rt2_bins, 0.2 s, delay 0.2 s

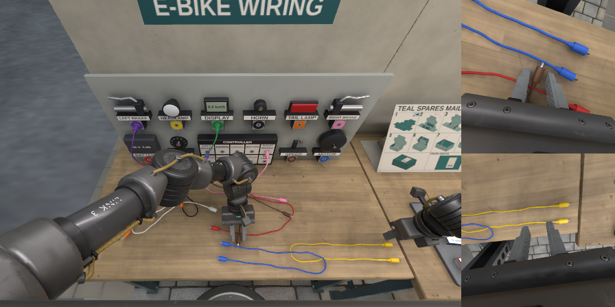R 322 -489 953, 10 1 -100, 10 -99 0, 28. L 358 -28 818, -51 -4 -86, -7 100 0, 28. Base. Head 0 52. Camera 126 0 1595, 62 0 -78, 0 -100 0

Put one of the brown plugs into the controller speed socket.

0 128 128 128 128 128 128 189 128 128 128 128 128 128 255 128 128 128 128 128
